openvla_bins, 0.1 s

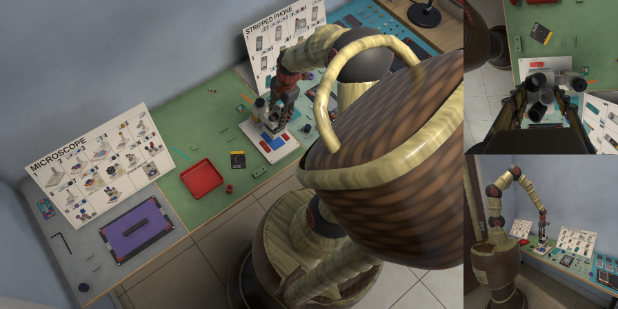R 167 -145 1311, -3 46 89, -59 -73 36, 55. Base. Camera 2092, 3 -46 -89

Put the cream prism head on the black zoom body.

128 130 131 128 128 128 88 128 128 128
